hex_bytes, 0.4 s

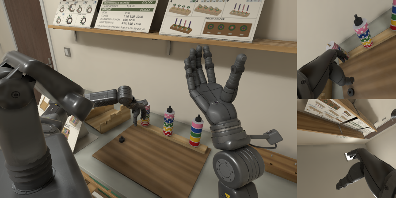R 147 72 362, -10 -99 2, -27 5 96, 96, tips 15 -12 123, 21 106 124, 4 106 125, -13 107 122, -28 104 102. L -39 544 845, 2 100 -1, -47 0 -88, 62, tips 15 -8 124, 24 -86 125, 6 -85 125, -10 -40 66, -21 -39 60. Base. Camera 692, 1 43 90, 100 -2 0

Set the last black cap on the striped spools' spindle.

7F98008038008008000008008008008008008008008008008008008008008008005059FEA958058198C4593800800800800800800800800800800800800800800800800800800
